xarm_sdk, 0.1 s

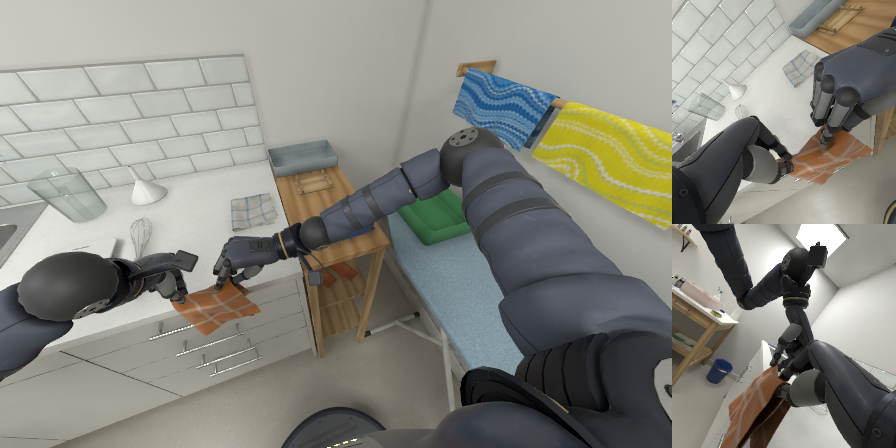R 442 107 1026, 0 71 -71, 1 71 71, 0, tips 15 38 125, 17 52 126, 7 45 63, -10 43 56, -22 42 51. L 446 183 1031, -4 0 -100, -100 0 4, 0, tips 13 -37 125, 17 -52 126, 6 -45 63, -10 -43 56, -22 -42 51. Base. Head -20 46. Camera 127 -27 1462, 66 -24 -72, -34 -94 0
right.set_servo_cartesian([442.3, 107.0, 1026.0, 135.1, -0.2, 179.4])
right.set_gripper_position(0)
right.move_thumb(14.6, 37.9, 125.4)
right.move_index(16.6, 52.4, 125.9)
right.move_middle(6.7, 44.9, 62.7)
right.move_ring(-10.1, 43.1, 56.0)
right.move_little(-21.8, 41.8, 51.0)
left.set_servo_cartesian([446.0, 182.7, 1031.0, 177.5, -0.1, -90.2])
left.set_gripper_position(0)
left.move_thumb(12.6, -37.2, 125.3)
left.move_index(16.5, -51.9, 125.7)
left.move_middle(6.4, -44.9, 63.0)
left.move_ring(-10.3, -43.2, 55.9)
left.move_little(-22.0, -41.9, 50.8)
base.move(0.0, 0.0, 0.0)
head.move(-20.1, 45.7)

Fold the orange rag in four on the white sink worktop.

right.set_servo_cartesian([442.4, 107.1, 1005.9, 135.1, -0.2, 179.4])
right.set_gripper_position(3)
right.move_thumb(17.5, 65.4, 113.8)
right.move_index(21.4, 26.5, 113.9)
right.move_middle(6.7, 44.6, 63.4)
right.move_ring(-10.2, 42.7, 55.9)
right.move_little(-21.4, 41.8, 51.0)
left.set_servo_cartesian([445.2, 183.1, 1010.8, 177.5, 0.0, -90.2])
left.move_thumb(17.9, -64.3, 114.6)
left.move_index(21.1, -27.5, 114.6)
left.move_middle(6.4, -44.6, 63.1)
left.move_ring(-10.7, -42.9, 55.5)
left.move_little(-21.6, -41.8, 50.8)
